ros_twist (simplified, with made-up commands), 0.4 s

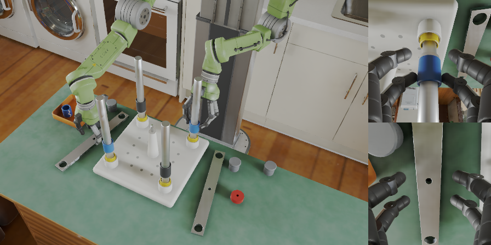R 595 -236 41, -1 0 -100, 18 98 0, 59, tips 18 -37 146, 18 37 147, -18 37 146, -18 -36 147. L 441 104 134, 50 0 -87, 0 100 0, 46, tips 19 31 147, 18 -31 147, -18 -24 147, -18 24 147. Base. Camera 1264 419 1081, -62 -27 -74, -44 90 4

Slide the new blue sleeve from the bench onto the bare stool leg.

right_twist: {linear: {x: 0.000, y: 0.000, z: 0.000}, angular: {x: 0.00, y: 0.00, z: 0.00}}
right_gripper: {position: 0.058}
right_thumb: {thumb_x: 0.000, thumb_y: 0.000, thumb_z: 0.000}
right_index: {index_x: 0.000, index_y: 0.000, index_z: 0.000}
right_middle: {middle_x: 0.000, middle_y: 0.000, middle_z: 0.000}
right_ring: {ring_x: 0.000, ring_y: 0.000, ring_z: 0.000}
left_twist: {linear: {x: -0.002, y: 0.000, z: 0.009}, angular: {x: 0.00, y: 0.00, z: 0.00}}
left_gripper: {position: 0.056}
left_thumb: {thumb_x: 0.000, thumb_y: 0.017, thumb_z: 0.001}
left_index: {index_x: 0.000, index_y: -0.015, index_z: 0.000}
left_middle: {middle_x: 0.000, middle_y: -0.014, middle_z: 0.001}
left_ring: {ring_x: 0.000, ring_y: 0.016, ring_z: 0.003}
cmd_vel: {linear: {x: 0.000, y: 0.000}, angular: {z: 0.000}}
